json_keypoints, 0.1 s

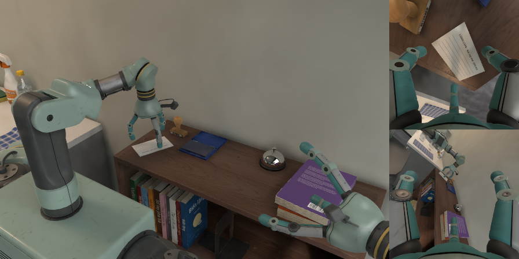R 286 -317 265, 35 93 -7, 90 -31 32, 142, tips 0 -82 147, 71 41 147, -71 41 147. L 576 285 35, 3 -2 -100, -44 -90 0, 115, tips 0 65 147, 56 -33 147, -56 -33 147. Camera -230 -449 689, 71 49 -51, 56 -83 -2
{"right": {"points": [244.4, -428.9, 273.3, 213.7, -291.6, 239.0, 358.8, -342.0, 290.9], "thumb": [0.0, -81.8, 146.7], "index": [70.7, 40.8, 146.7], "middle": [-70.7, 40.8, 146.7]}, "left": {"points": [572.8, 287.6, 154.6, 546.4, 224.9, 35.0, 605.2, 346.0, 34.4], "thumb": [0.0, 65.3, 147.0], "index": [56.5, -32.8, 146.8], "middle": [-56.5, -32.8, 146.8]}}

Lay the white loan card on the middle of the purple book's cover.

{"right": {"points": [244.4, -428.8, 273.4, 213.8, -291.5, 239.0, 358.8, -341.7, 291.1]}, "left": {"points": [576.9, 286.0, 133.1, 547.3, 224.7, 13.4, 606.4, 346.2, 12.8], "thumb": [0.0, 66.1, 147.0], "index": [56.7, -32.9, 146.4], "middle": [-56.7, -32.9, 146.4]}}
